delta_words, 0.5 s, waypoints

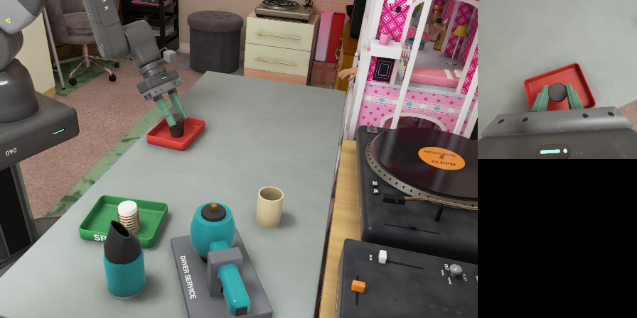R -135 504 1005, 47 83 -31, -56 0 -83, 33. Camera 1356, 3 52 85, 100 -5 0

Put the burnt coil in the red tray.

R right 1 open 19
